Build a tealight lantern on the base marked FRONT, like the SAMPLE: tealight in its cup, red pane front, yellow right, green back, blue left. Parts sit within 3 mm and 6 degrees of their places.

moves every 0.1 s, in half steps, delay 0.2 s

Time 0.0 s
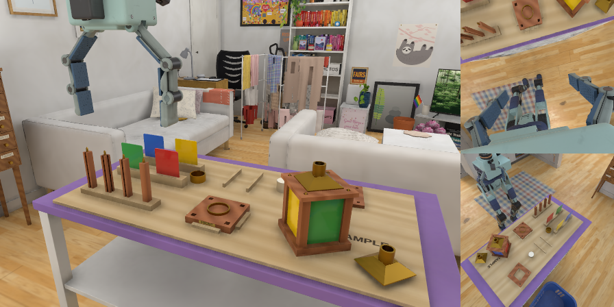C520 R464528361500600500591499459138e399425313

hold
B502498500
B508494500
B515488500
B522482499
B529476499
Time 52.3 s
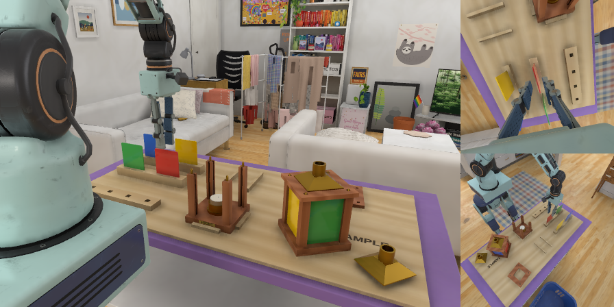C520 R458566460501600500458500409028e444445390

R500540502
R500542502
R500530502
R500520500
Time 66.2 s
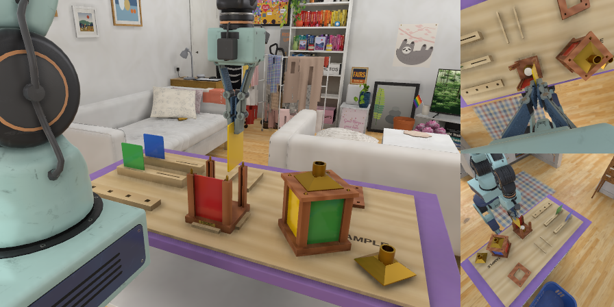C520 R504543411500600500591500458002e460426352

R500506500
hold
hold
R500500500
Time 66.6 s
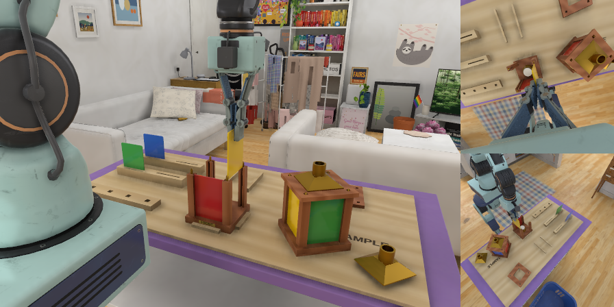C520 R504547410500600500591500458002e460427353

R500502500
hold
R500502500
R500502500
R500502500
R500502500
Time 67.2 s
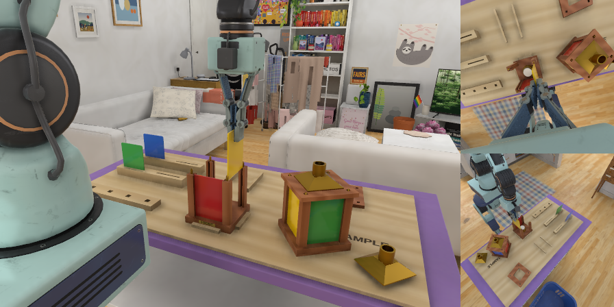C520 R504547410500600500591500458002e461427353

R500504500
R500506500
hold
R498502500
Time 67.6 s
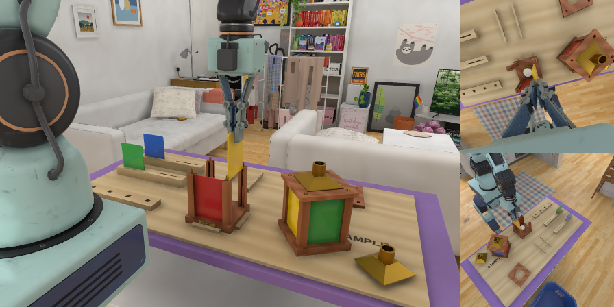C520 R504548410500600500591500458002e461427354

hold
R500500500
hold
R500504500
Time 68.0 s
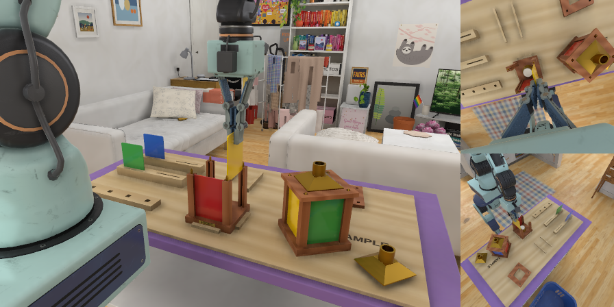C520 R504548410500600500591500458002e461427354

R500524500
R500546500
R500556500
R500556500
R500556500
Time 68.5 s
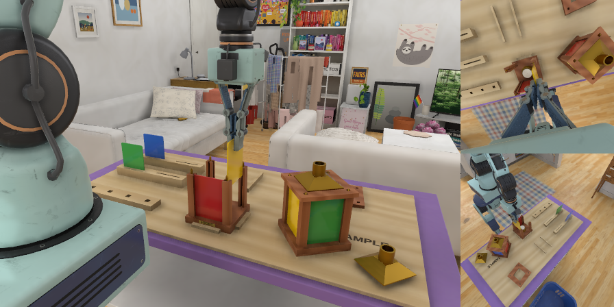C520 R504553410500600500591500458002e463428357

R500556498
R500550500
R500540500
R500528500
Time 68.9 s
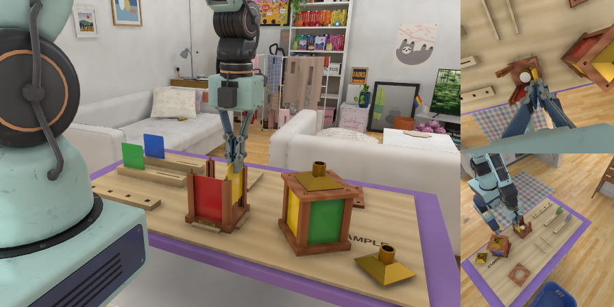C520 R504564410500600500591500458002e467432364

R500514500500500500516
R500506500
hold
R500500500
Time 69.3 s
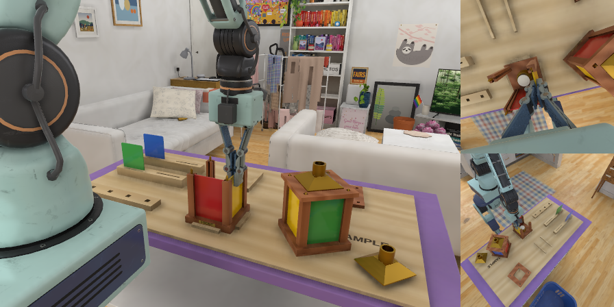C520 R504572410500600500591500458003e470434367

hold
hold
hold
R498466502
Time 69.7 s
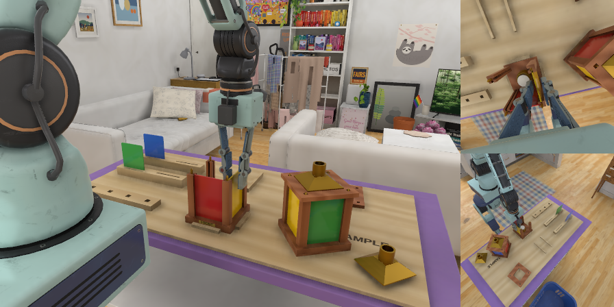C520 R504573410500600500591500458022e470434367

R494432506500496500506
R477422517500486500500
R461434531500476500500
R444460548500466500500
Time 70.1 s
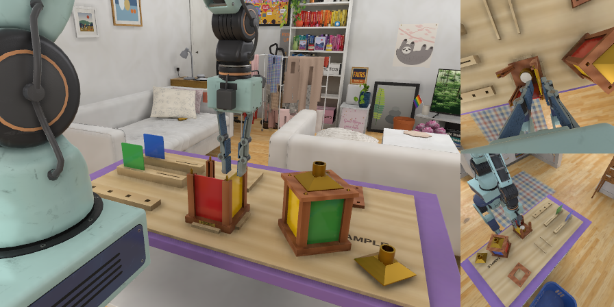C520 R503563411500600500592500460026e467431363

R428482560500458500500
R420500566500452500500
R418510568500450500500
R418514568500450500500
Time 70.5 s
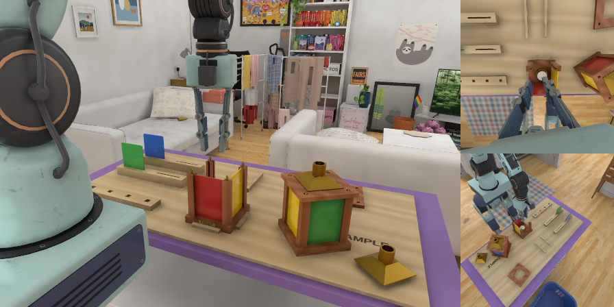C520 R490555422501600500599499487028e461429361

R418514568500450502500
R418512568502450502500
R420512566502452500500
R418512568502450500500
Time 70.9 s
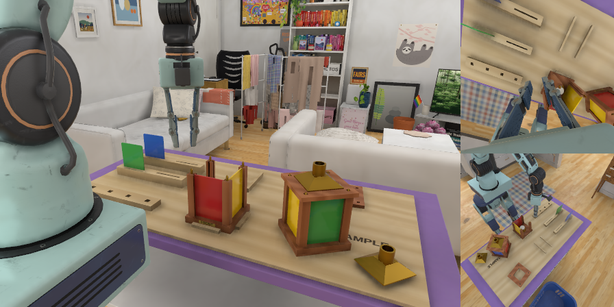C520 R473558438501600499597500525028e459433370

R418512570500450500500
R418512568500450500500
R418512566502452502500
R418512568502452502500
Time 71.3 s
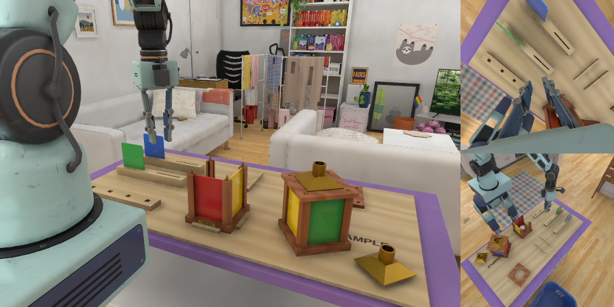C520 R455561453501600499581499559028e457439381

R422514566502452500500
R428516558502456500500
R443516546502466500500
R465514529502478500500
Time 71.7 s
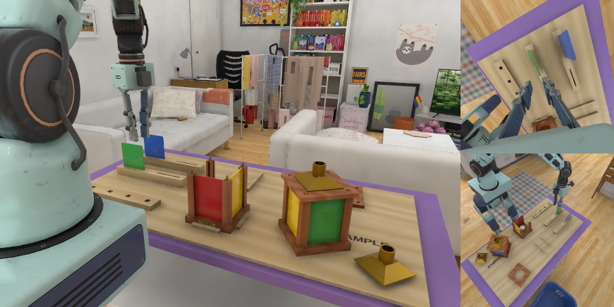C520 R437564468501600500554500584028e453448393

R486510514502490500500
R496504506
hold
hold
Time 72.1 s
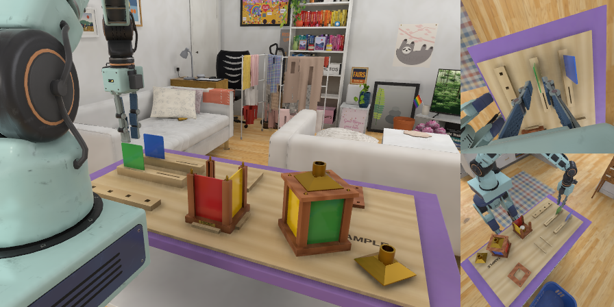C520 R431566473501600500542499591028e450454399

R500500498
R500504498
R500522500
R502538502
R502540502
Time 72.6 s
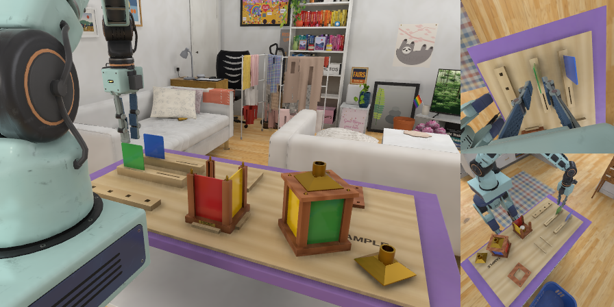C520 R431567473501600501542499591028e450454399

R502530500
R502520500500500502500
R500512500
hold
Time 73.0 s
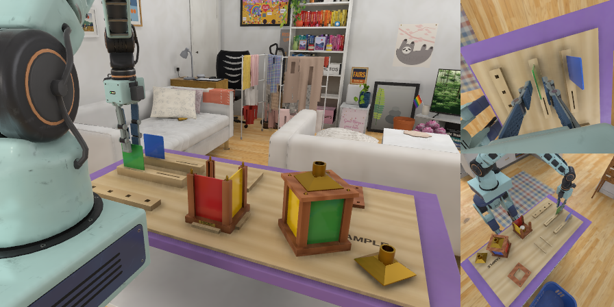C520 R431574473501600501542499591028e450457402

hold
R500500500500500500472
hold
hold
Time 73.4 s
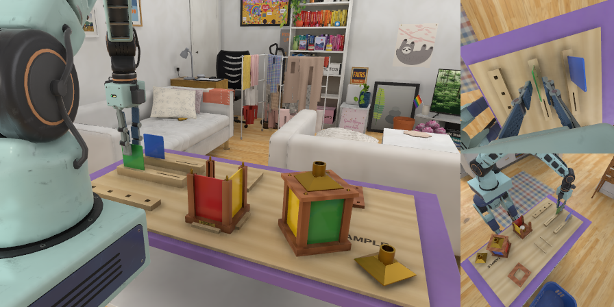C520 R431576473500600500542499591028e451458402

hold
hold
hold
R500494500
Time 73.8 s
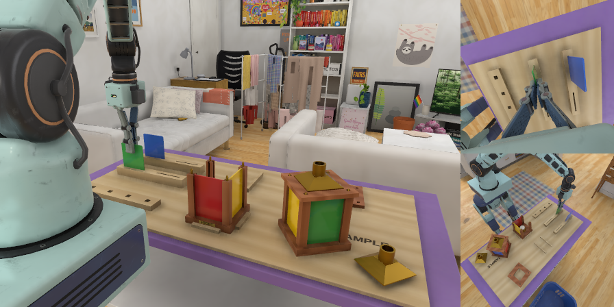C520 R431576473500600500542499591002e451458402

R500474500
R500450498
R504434496
R510430494
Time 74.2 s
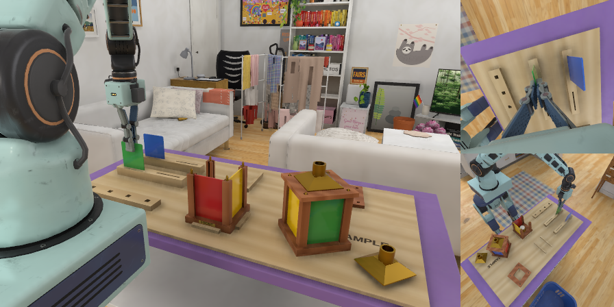C520 R431574473500600501542499591002e451457401

R527434483
R547442467
R567454454
R578466446
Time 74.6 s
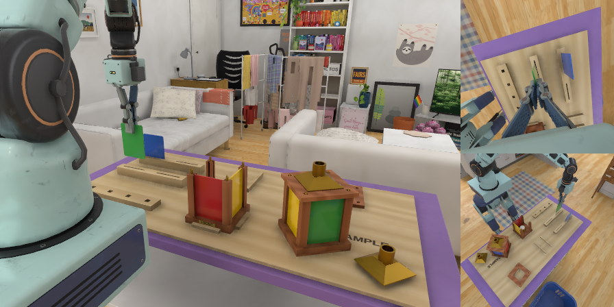C520 R434559471500600501542499591002e452450395

R584472443
R584472445
R584472445
R582472444
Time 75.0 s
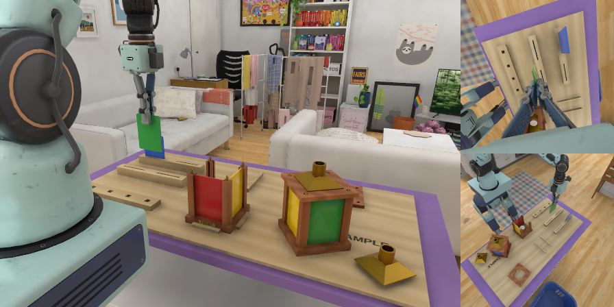C520 R450551460500600501542499591002e459440382

R582472442
R584474443
R586476443
R584480445
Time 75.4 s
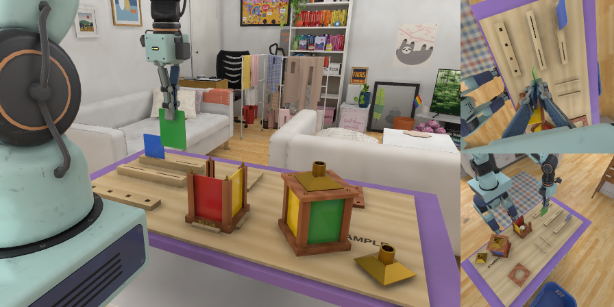C520 R468545447500600501542499591002e463433370

R584488445
R584496445
R574504450
R559508460
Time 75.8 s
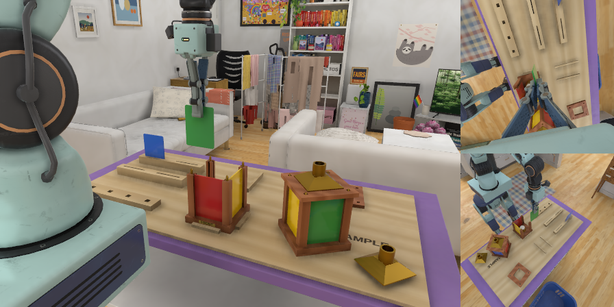C520 R484541436500600501542499591002e465430360

R537510475
R518510489
hold
hold
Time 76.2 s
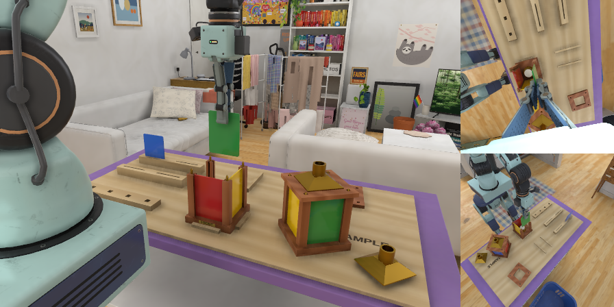C520 R499542425500600500542500591002e467429356

hold
R500510500
R500520500
R500520500500502500500
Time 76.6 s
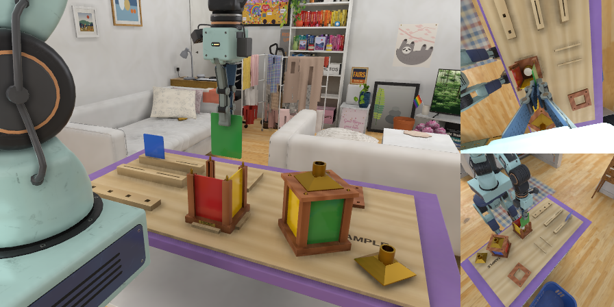C520 R500543425500600500542500591002e467429356

R500512500
hold
hold
hold
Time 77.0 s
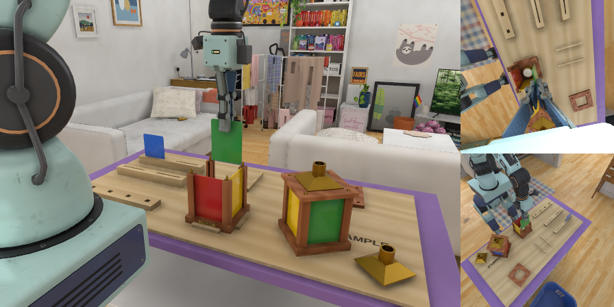C520 R500546425500600500543500590002e469430357

hold
R498500500
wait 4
R500502500
hold
R500502500
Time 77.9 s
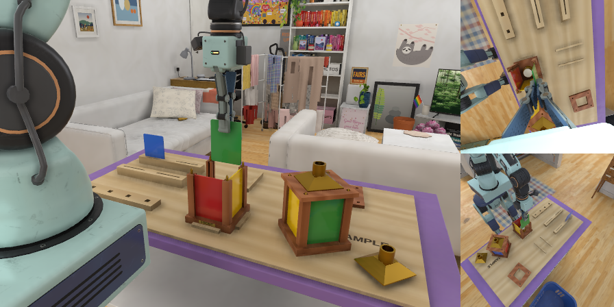C520 R499547425500600500543500590002e468430357

R500504500
R500504500
R500504500
R500506500
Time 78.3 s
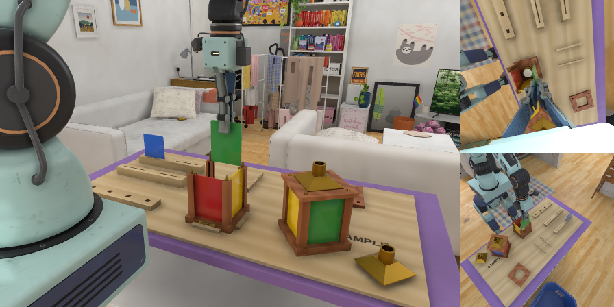C520 R499547425500600500543500590002e469430358

hold
hold
hold
R500524500
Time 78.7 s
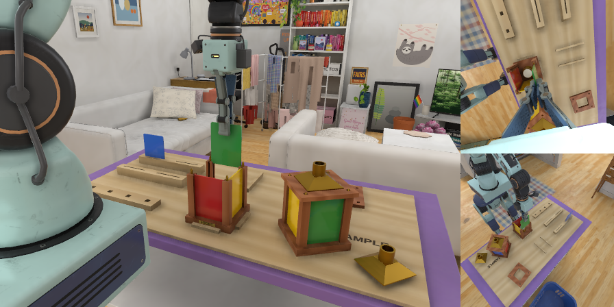C520 R499548425500600500543500590002e469430358

R500548500
R500558500
R500556498
R500556498
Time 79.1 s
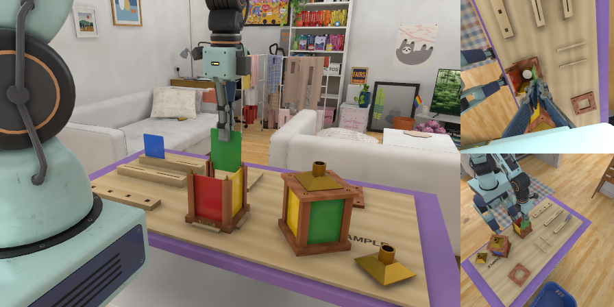C520 R499552425500600500543500590002e471431360

R500554500
R500548500
R500540500
R500526500
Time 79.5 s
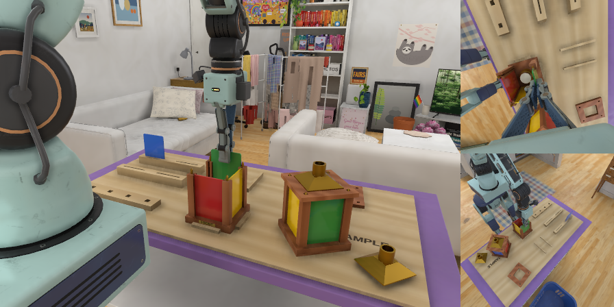C520 R499566425500600500542500591002e475435366

R500514500500500500516
R500506498
hold
R500500500
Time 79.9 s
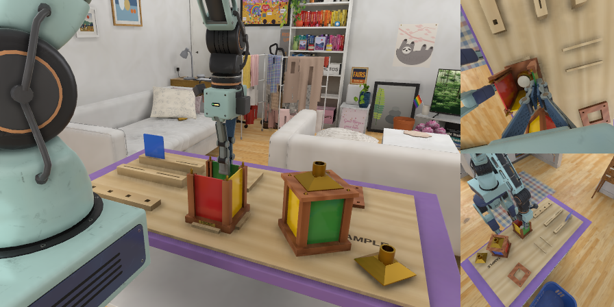C520 R499572425500600500543500591003e478438369

hold
hold
hold
R498466502
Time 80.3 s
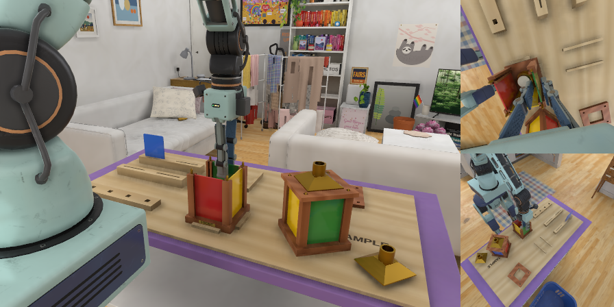C520 R499572425500600500543500591022e478438369

R496432506500500500506
R485422518
R473434533
R456456551
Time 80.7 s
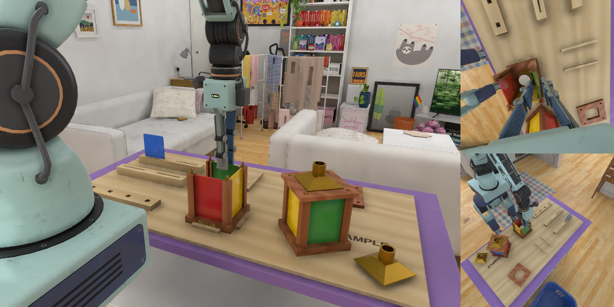C520 R499565425500600500543500590022e475435366

R444478566
R438498574
R436510578
R434514578
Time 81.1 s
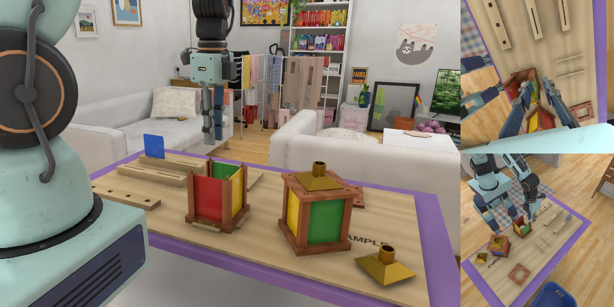C520 R491555436500600500543500590028e470434367

R434514578
R434514578
R434514578502498500500
R436514576
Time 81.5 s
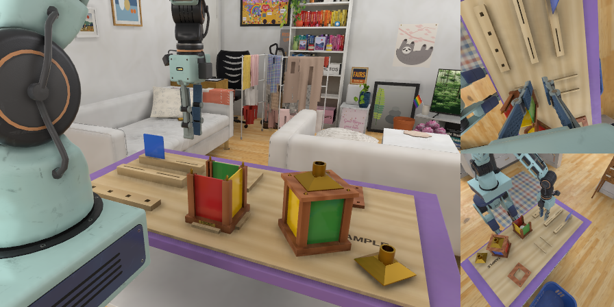C520 R478557451500600499543500590028e468441380

R436514578
R436514578
R434512578
R434514578
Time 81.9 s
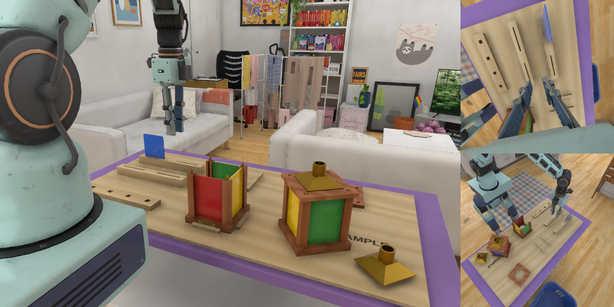C520 R462560471501600500542500591028e463450393

R436514576
R446516564
R456516553
R473514535
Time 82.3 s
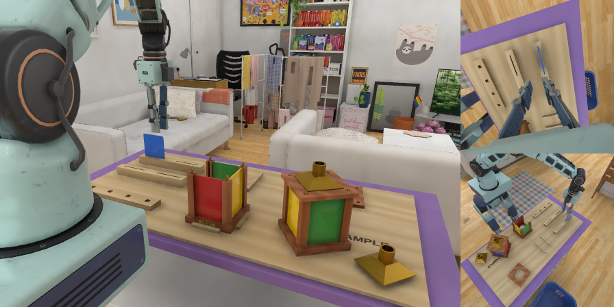C520 R448563488501600499542500591028e456464406

R488512516
R498506504
hold
hold
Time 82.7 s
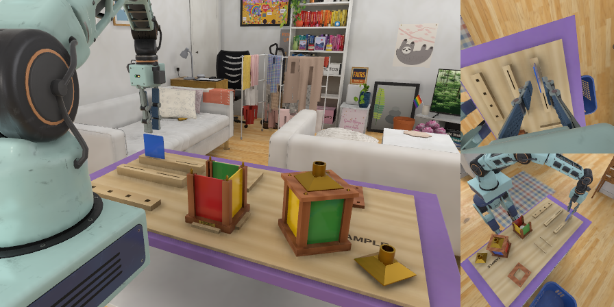C520 R442566496501600500542500591028e451474412

hold
R500520500
R502540500
R502542500
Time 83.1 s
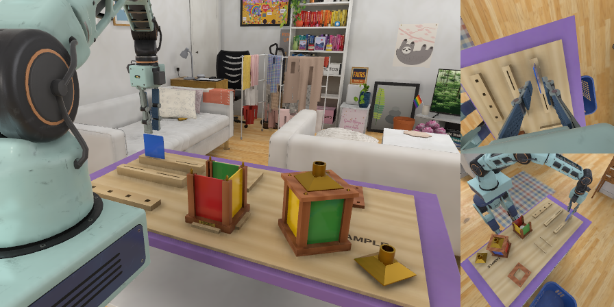C520 R442566496500600500542499591028e451473411

R502532500
R500520500
R500510500500500498472
hold
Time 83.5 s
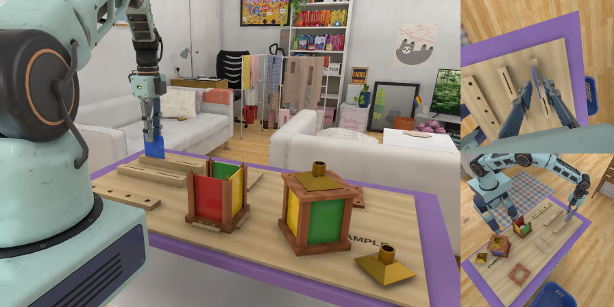C520 R442574496500600500542500591028e451477413

R498500500500500500500
R500500500
hold
hold
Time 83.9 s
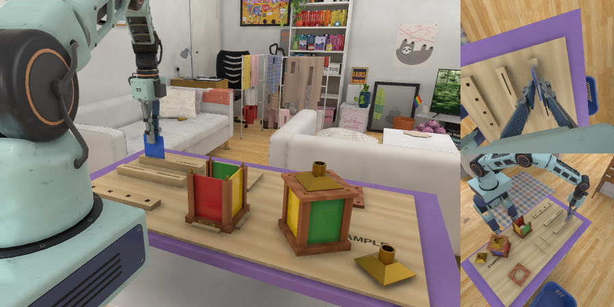C520 R442576496501600500542499591007e451477413

R500496500
R500474500
R500448500
R502430496500502500500
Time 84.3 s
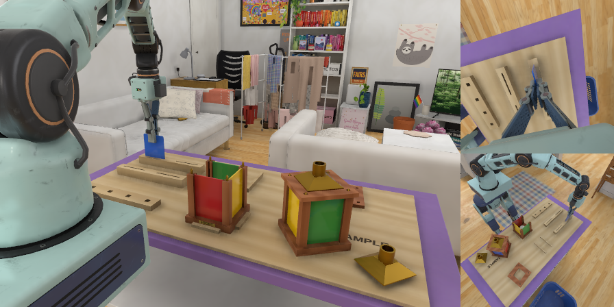C520 R442575496501600500542499591002e451477413

R506426488500506500500
R517434471500518500500
R532444449498530500500
R544460427498542500500
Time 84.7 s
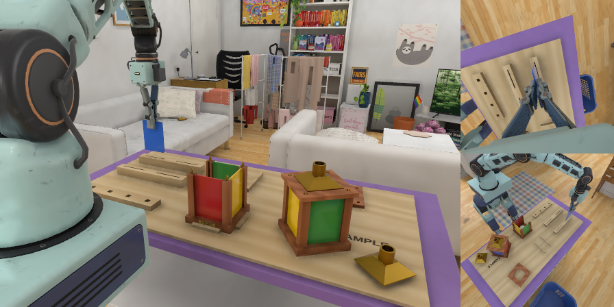C520 R442562495501600501544499590002e451470410

R551470414498552500500
R553476408500554500500
R553480410498554500500
R555480408498554502500
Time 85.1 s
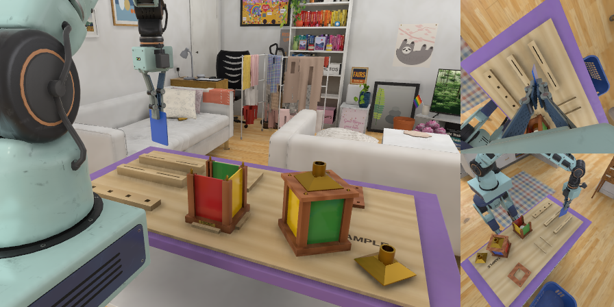C520 R451553480501600501569499572002e455453397

R555480410498554502500
R555478408498556500500
R553480410498554500500
R555480410498554500500
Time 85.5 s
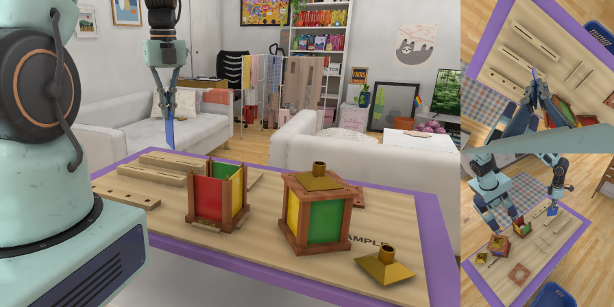C520 R463548460500600501592499539002e457439381

R553480412498552500500
R555480412498554500500
R553482412498554500500
R548490419498546500500
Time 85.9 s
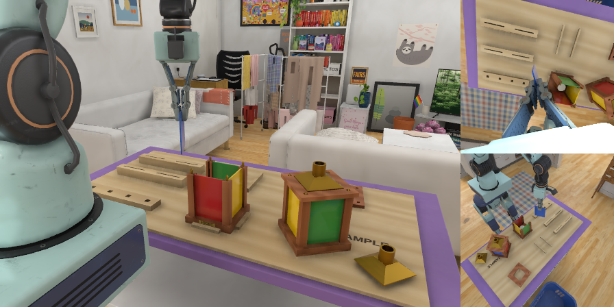C520 R474544440501600501600500498002e456430365

R538500435498538500500
R525506461498524500500
R513508480498512500500
hold
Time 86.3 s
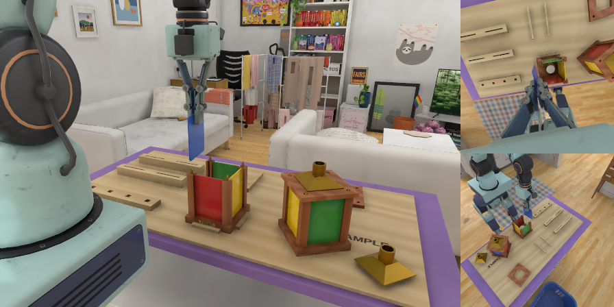C520 R484542422500600501593500463002e454426353

hold
hold
R500510500
R502518500
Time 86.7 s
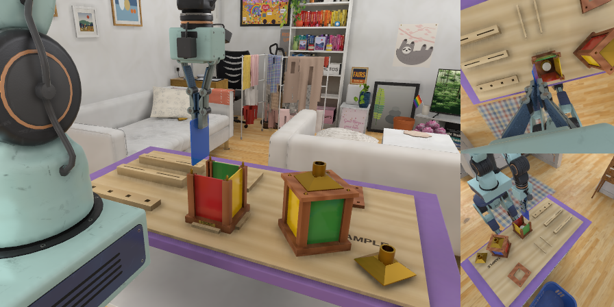C520 R485543419500600500591500458002e454425352

R502518502
R502512500
R500506500
hold
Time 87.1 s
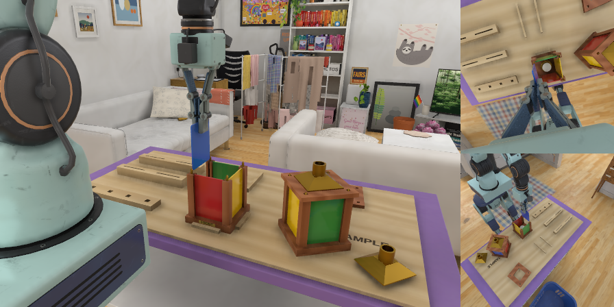C520 R486546420500600500591500458002e455426354

hold
R500500500
hold
R500502500
hold
R500502500
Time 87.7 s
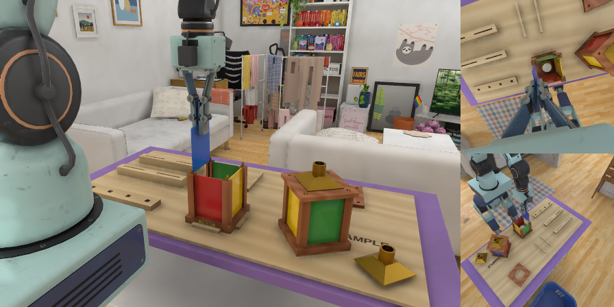C520 R486546420500600500591500458002e455426354

R500502500
R500504500
R500504500
R500504500
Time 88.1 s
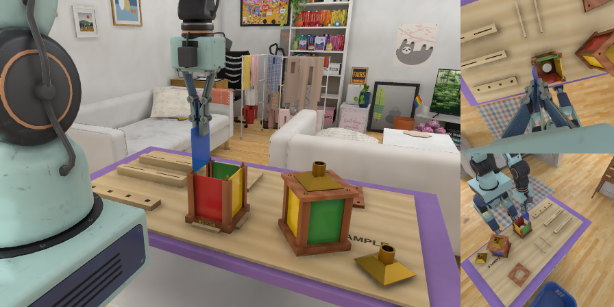C520 R486547420500600500591500458002e455426354

R500504500
hold
hold
hold
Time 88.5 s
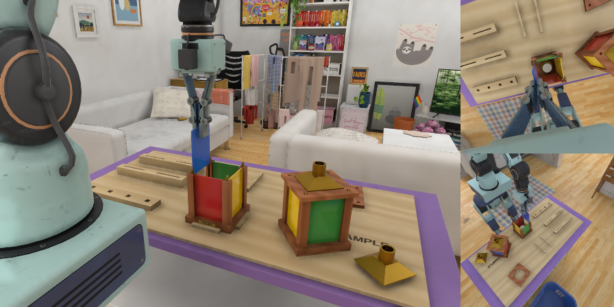C520 R486548420500600500591500458002e456426355

R500524498
R500548498
R500558500
R500556500
R500556500
